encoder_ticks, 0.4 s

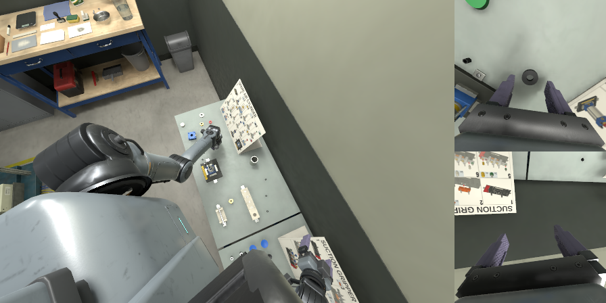R joints -38 12 12 136 -22 -51 27, 363 -300 394, 71 0 -71, 0 100 0, 94. L joints 8 0 31 52 7 -58 -112, 364 409 45, 0 0 -100, 97 26 0, 62. Torso joints 779. Base. Head 53 71. Camera 191 42 1063, 19 26 -95, 80 -60 0
1611,2180,2186,3598,1800,1469,2359,94,2136,2051,2401,2636,2129,1384,774,62,779,0,0,2048,2655,2859

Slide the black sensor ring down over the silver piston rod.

1611,2180,2187,3598,1799,1470,2360,94,2180,2081,2402,2501,2115,1468,789,62,779,0,0,2048,2655,2859
